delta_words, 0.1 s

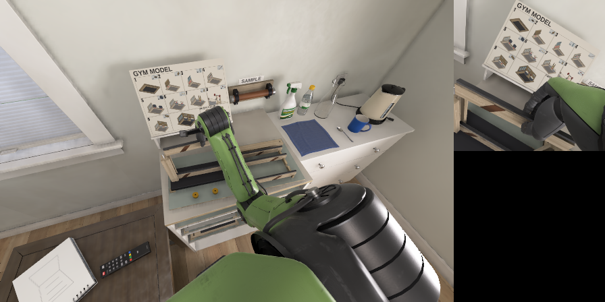R -97 493 432, -11 99 -1, -25 -2 97, 8, tips 15 36 124, 24 58 126, 6 58 126, -10 43 56. Base. Head -33 52. Camera 747, 0 79 62, 100 0 0

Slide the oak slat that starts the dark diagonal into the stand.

R left 1 down 15 near 1 tipaway 0 close 8t500511496i499495498m500494497r500500500 B500500500
